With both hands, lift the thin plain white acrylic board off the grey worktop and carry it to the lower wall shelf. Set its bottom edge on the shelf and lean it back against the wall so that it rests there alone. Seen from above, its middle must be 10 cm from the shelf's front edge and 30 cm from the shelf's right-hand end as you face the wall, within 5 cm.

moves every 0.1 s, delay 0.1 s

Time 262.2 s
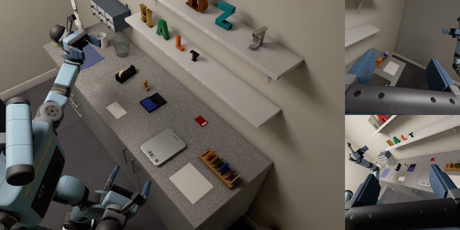C551 R468700354525508596587542474094e420782271 L415692494585507448449492414094e361769575

hold
R500498500 L500498500e500498500
R500492500e500491500 L500492500e500491500
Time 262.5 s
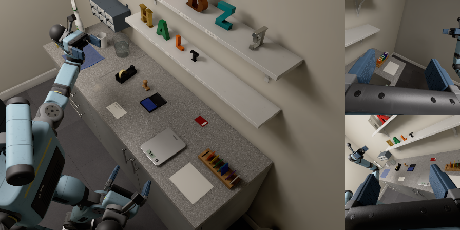C551 R468700354525508596587542474094e420782271 L415692494585507448449492414094e361769575

R500483500e500484500 L500484500e499483500
R499477500e501478501 L499477500e493475500
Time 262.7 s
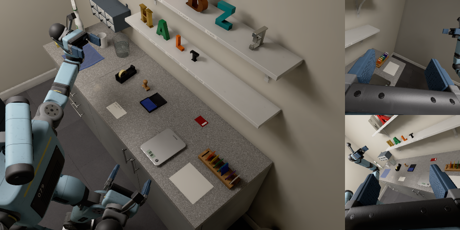C551 R468698354525508596587542474094e420780271 L415689494585507448449492414094e361767576

R499475500e501476501 L499474500e487471500
R500478500e500478500 L500477500e492475500
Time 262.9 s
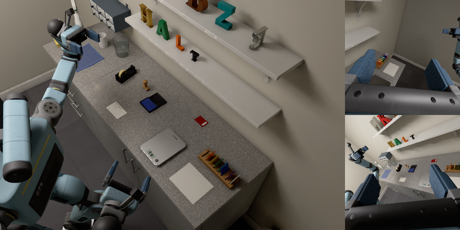C551 R468692354525508597587542474094e421775272 L415683494585507448449492414094e359762576

R500481500e500481500 L501481500e501481500
R501481500e500481500 L501481500e502481500
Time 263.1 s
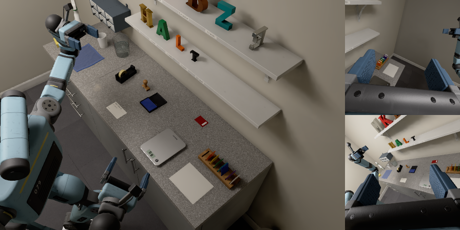C551 R467687354525508596587542474094e421770272 L415679494585507448449492414094e357756576

R501480500e500480500 L500480500e502480500
R500481500e499480499 L499480500e506482500
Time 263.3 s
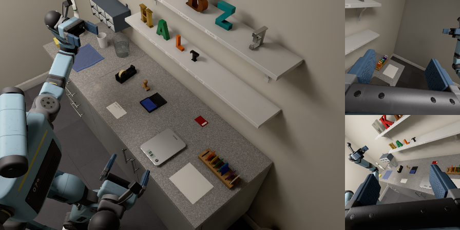C551 R468683354525508596587542474094e421766272 L415674494585507448449492414094e357752576

R499485500e498484498 L500485500e517489499
R500493500 L501493500e514496499
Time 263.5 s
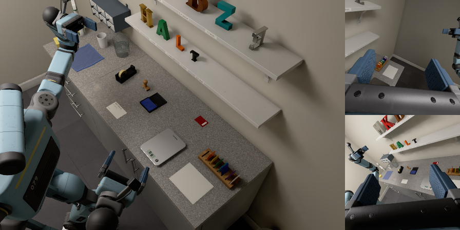C551 R467679354525508596587542474094e421762272 L415670494585507448449492414094e358748576

Le504499500
hold
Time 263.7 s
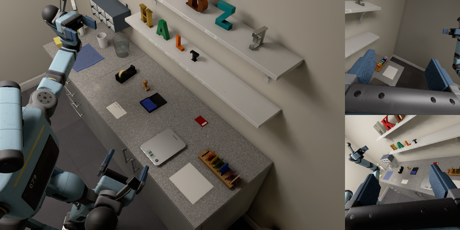C551 R467678354525508596587542474094e420759271 L415669494585507448449492414094e362747575

hold
hold
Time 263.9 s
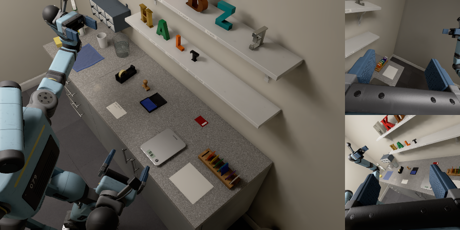C551 R468678354525508596587542474094e420760271 L415669494585507448449492414094e362747575

R501504500500500501495 L505503498502500498496
R503509501501500501491 L512508497504501495492e521513498
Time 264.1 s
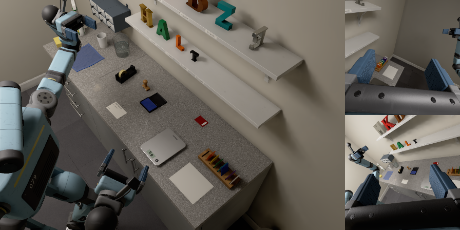C551 R467678354525508596587542474094e420760271 L415669494585507449449493414094e361747575

R504516502502501502500 L519513494507502491500e539526494
R505522503502501503495 L526518492510503487495e548536490
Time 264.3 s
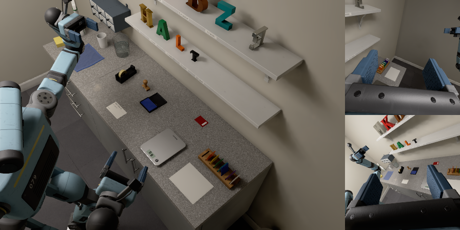C551 R468680354525508597586543474085e420761271 L418671493585504448448499415086e366749575

R506529503503501504500 L532525488513503482500
R507535503504501505496 L536531486515503479496
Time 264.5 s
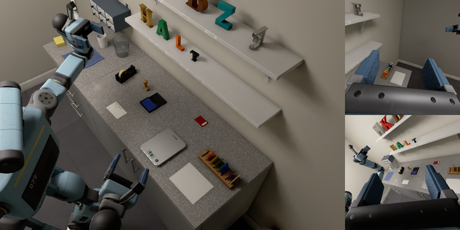C551 R469684355526507596585545474080e419765270 L422675491584501446447508416081e376757573

R508541504504501506500 L537535484517503478500
R509544504504501507496 L535536484518502478496
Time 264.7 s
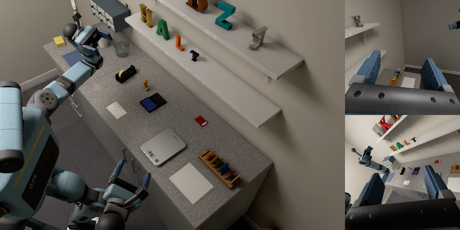C551 R471694356526504596583550475076e417771270 L432683487582491443448531420077e388769567

R508544505504501507500 L531538483518501478500
R507543505504501506495 L528540483518501478496
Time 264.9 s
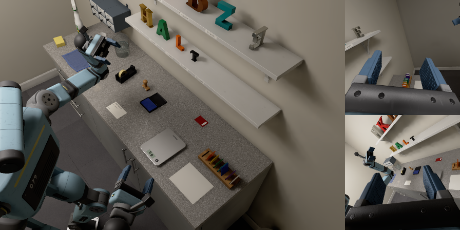C551 R473704357527503596580556476072e415779269 L440691484579486441454550427073e395782561

R507544505505501507500 L527542483519500478500
R508545506505501507496 L525544483519500479496
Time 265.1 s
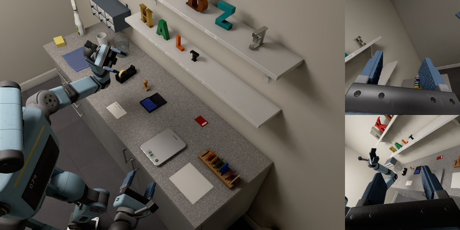C551 R474711357528501596577559477067e412786269 L444698481577482439461563432069e396795555

R509544506504501507500e487532505 L523546482519499479500
R508544506504501508495e487531506 L522548482520498479495
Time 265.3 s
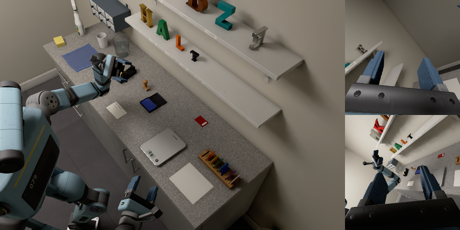C551 R476722359528499596574564479063e408793269 L450708477573478436473577442065e393805550

R508544506505502508500 L520549483520497479500
R509544506505502508495 L518550483519496480500
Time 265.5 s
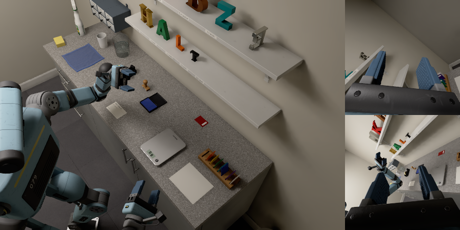C551 R478734360530497595569570481058e406800270 L456721472570475433491590458060e389813547

R508544506504501508500 L516550483519495481500
R508545506504501508496 L515551483519495482500
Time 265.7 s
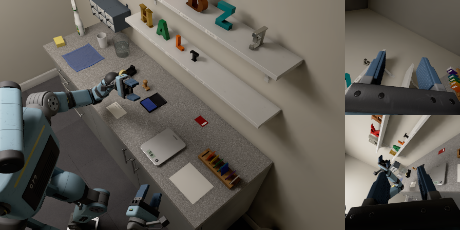C551 R480741361531495595565574482053e402806272 L459729469569474432503594467060e382819546

R509544506505502508500 L515552484518494484500e476502506
R509544507505502509495 L515553485517493485500
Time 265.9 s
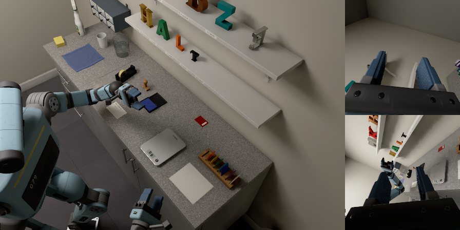C551 R482753363532494594559579485049e399812273 L463744464568474431521597484060e376821546

R509544508504502509500 L514553485517492487500
R509545508504502509496 L515553485516491490500
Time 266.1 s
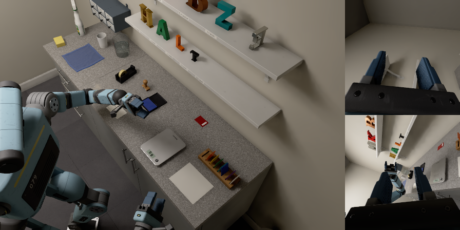C551 R484763364534492594553584487044e396817275 L466755461569475432532595498060e372821547

R508545507505502510500 L516553485515490493500
R508544507505502510500e486521514 L518553485514490496500
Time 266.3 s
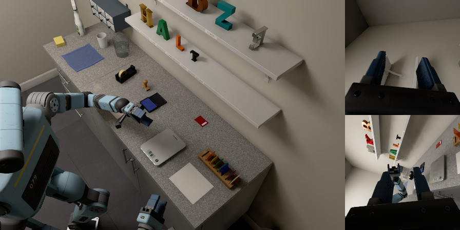C551 R485771366536492593549587489040e393821278 L469764458571477434538592508060e369824545

R508544508504503510500e487519515 L521552486512490500500
R508545508504503510500 L525551487510489505500
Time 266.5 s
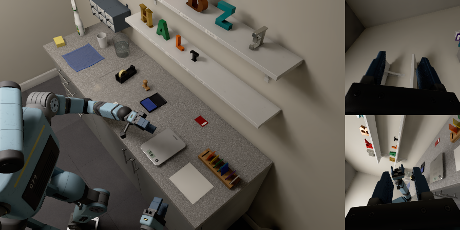C551 R488783368538491592540591492040e390826281 L474779454576482438540588524060e367831538

R508545508504502510500 L528549487509490509500
R508545508503502510500 L530548486508491513500
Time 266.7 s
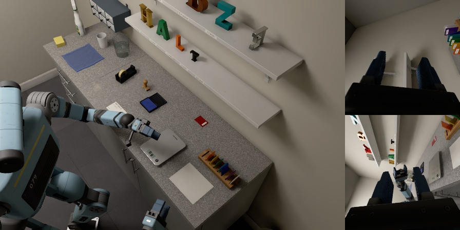C551 R489793370541491591533594495040e387830284 L480790451582490444534588533060e367839528

R507545508503503510500 L533547487506492516500
R506546508503503510500 L534546486505493519500
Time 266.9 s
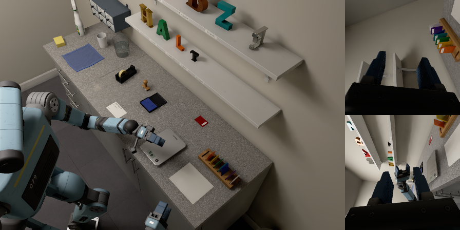C551 R491803371543492590525597496040e385833287 L487801448586502449522589540060e368844518

R507545508502503509500 L535544485504495521500
R507545507501503509500 L536543484503496523500
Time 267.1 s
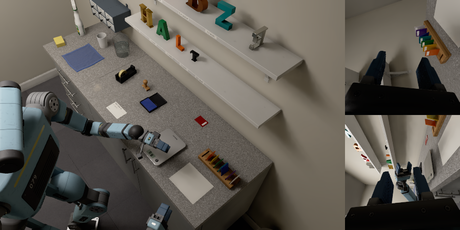C551 R492810373545493589520598498040e383836291 L492808446587512452511589543060e373847509

R506544507501503508500 L536541482502497525500e538498469
R506543506501504507500 L536538480500498526500e542493470
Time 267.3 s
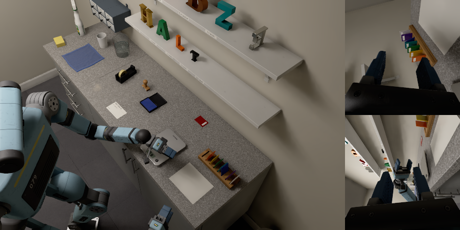C551 R494823375548495588512599499040e381838294 L503820441584533456490588546060e380848502

R505539505501503506500 L534534479499500525500e544488474
R504534503500502506500 L532529479499501524500e543485476
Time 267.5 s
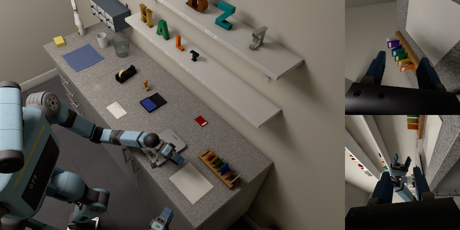C551 R495832376551497586507600500040e380840297 L511828436576548457472585546060e389846495

R503527502500502504500 L526521482499501521500
R503521501500502503500 L520514485499501517500
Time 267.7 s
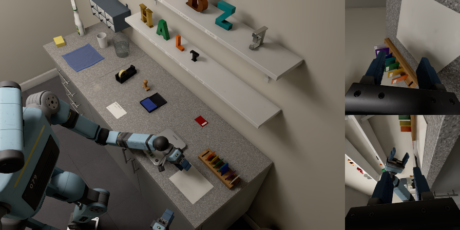C551 R496839377552499586503600500040e379842300 L517834431566561456458579545060e398843489

R502515502 L513509489499501511500
R501509501500501501500 L508505493499501507500
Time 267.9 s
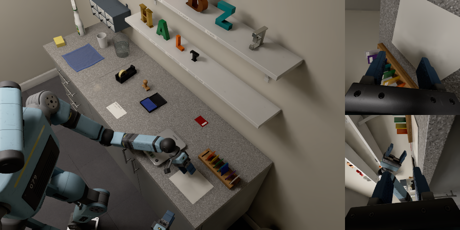C551 R497843377553499585501600500040e378843302 L521837428558567455450574545060e405840486

R500505500 L504502497
hold
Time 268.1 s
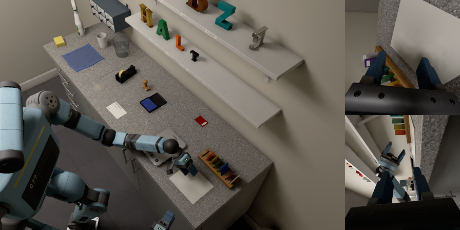C551 R497845377553500585500600500040e378843303 L523838427555570454447572545060e408838484

L500500500500500500500
hold
hold
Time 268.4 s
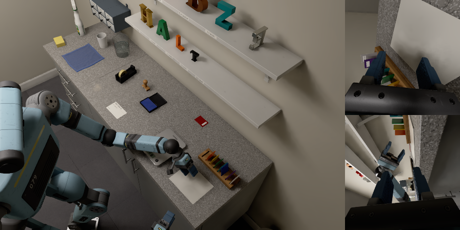C551 R497845377553500585500600500040e378843303 L523838427555570454447572545060e409838484

hold
R500502500 L502505497499500499500
R501505501 L504512495
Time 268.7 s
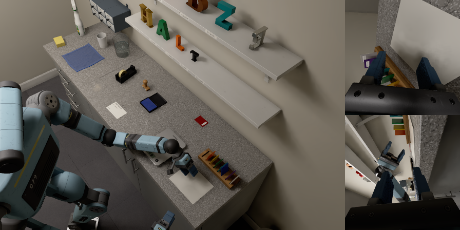C551 R497845377553500585500600500040e378843303 L523838427555570454447572545060e409837484

R502509502 L505517494499500499500e497503492
R502512504 L505519495498500498500
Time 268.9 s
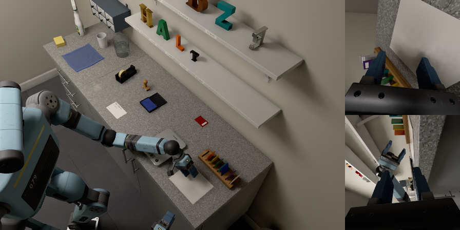C551 R497846377553500585500600500040e378843304 L523840426555569453447572545060e409838483

R503514505 L502516496
R504513507 L499510498
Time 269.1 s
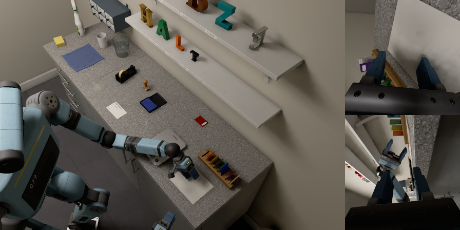C551 R497848378553500585500600500040e378844306 L524844425556568453448573544060e408839481

R506510509 L493504494
R507508511 L485503488
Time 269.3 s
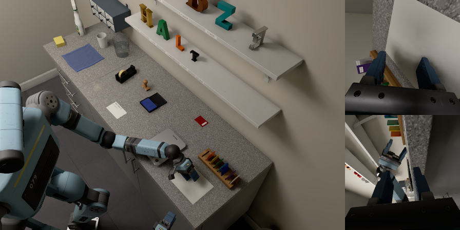C551 R498852379553499585500600500040e379844308 L525847424557567452449574543059e407839481

R507506511 L479503482
R507504511 L475503479e482512490
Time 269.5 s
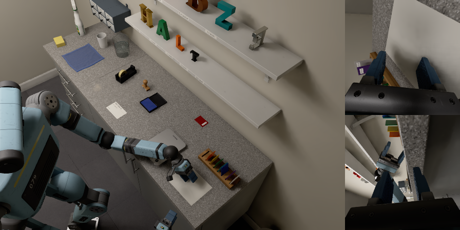C551 R500853382553499585500600500040e381844311 L522847422557567452449574543059e405840481

R506502509 L472503477
R505500507500500500484 L473503478
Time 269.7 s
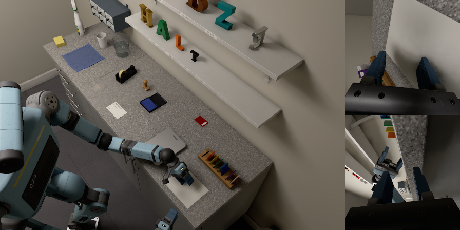C551 R501854384553500585500600500040e382844314 L516847417557567452449574543059e402843479

R503501505 L478503482
R502501503 L484503486
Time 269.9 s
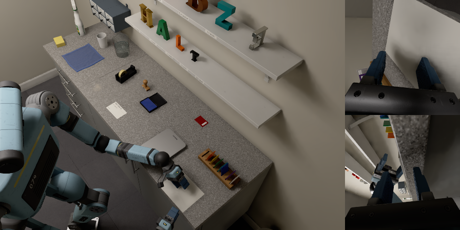C551 R502854385553499585500600500040e383843315 L512847414557567452449574543059e398845477

L491503492
R501500500
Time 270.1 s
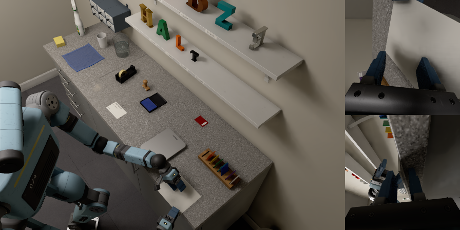C551 R503854387553499585501600500024e384843316 L507847410557567452449574543059e396846476

hold
hold
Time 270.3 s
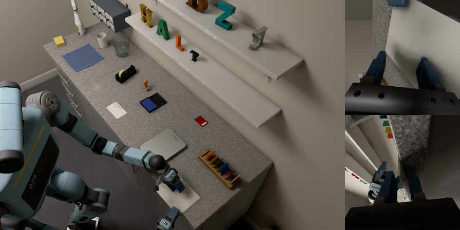C551 R503854387553499585500600500024e384843316 L506847409557567452449574543059e395846476

hold
hold
R500500500500500501476
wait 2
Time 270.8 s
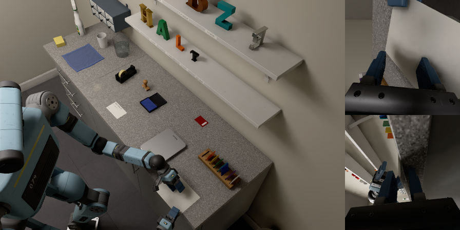C551 R503854387553500585500600500024e384843315 L506847409557567452449574543059e395846476

hold
hold
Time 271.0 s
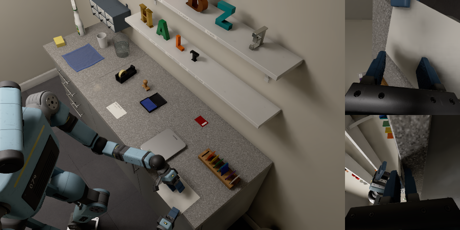C551 R503854387553500585500600500003e384843315 L506847409557567452449574543059e395846476

hold
R501499501500500500500 L494498502500500500496
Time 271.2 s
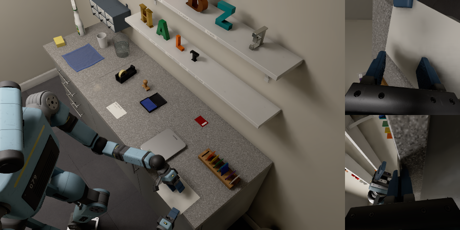C551 R503855387553500585500600500003e384843315 L506847409557567452449574543059e395846476

L484491505e488505503
R498500498500501500500 L473486508498499497490e475510507
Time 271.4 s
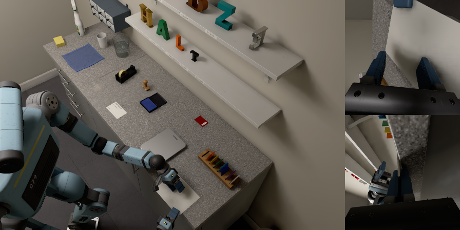C551 R503855387553500585500600500002e384843315 L505846409557567452449574543060e395847477

R491500493 L462487509495498493500e461515512
R484500487499500501500e483507487 L457492509493498490494e450516514
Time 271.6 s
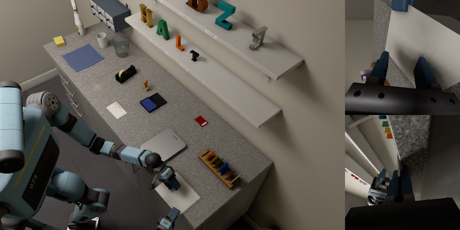C551 R503854387553500585500600500002e384843315 L501844411557566452449575543050e390849478

R476500481499501501500e475508479 L458497508492498489500e446514513
R471501477 L461501507492498489500e446511512
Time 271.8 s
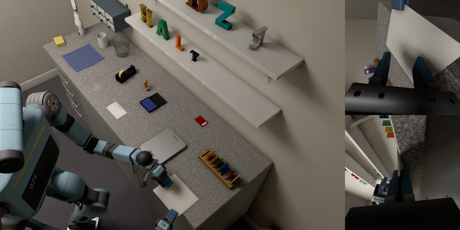C551 R499854384554501584499600499002e380844312 L490841413564558449455581537044e379852481

R469502476 L464505506492498488500e446508511
R474501480500501500500 L467508505491498488500e446504509
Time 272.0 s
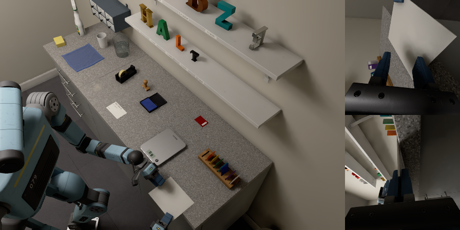C551 R493854379555501584499600499002e373846307 L481842415569550447461587531044e367855484

R482501486501501499500 L469511504490498487500e446501506
R490500492 L474513501489497486500e450500499
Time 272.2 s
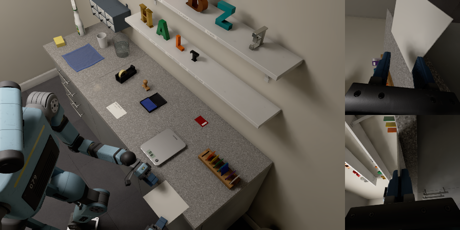C551 R488855375555501584499600499002e367848302 L476843416573542446467591527044e355856486

L480516499489497485500e460499498
R500500499 L491517495490497486500e478498501
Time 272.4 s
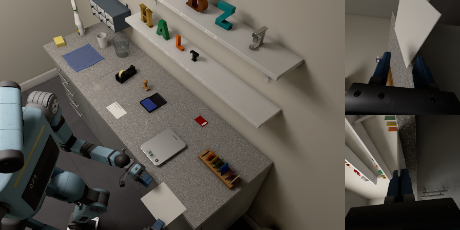C551 R484855372555500583500600500002e364848301 L468846417578527444479596516044e344856486

L502517491491497487500e500499505
L511515488493498490500e514501504
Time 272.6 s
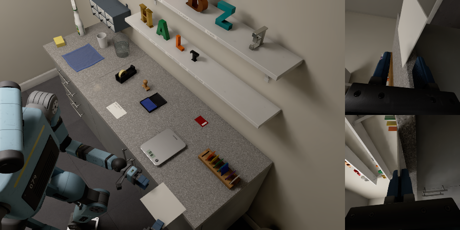C551 R484855372555500583500600500002e364848301 L465850416582514444489599508044e339855487

L517510488495499493500e521502499
L518505488e521502495
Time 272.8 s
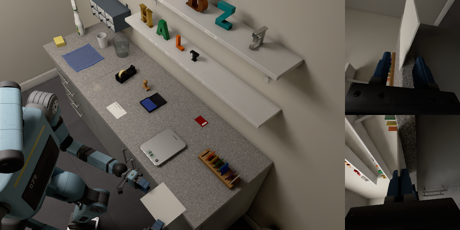C551 R484855372555500583500600500002e364848301 L467853413584504445497600502044e341856488

L516503489
L513501492500500500480
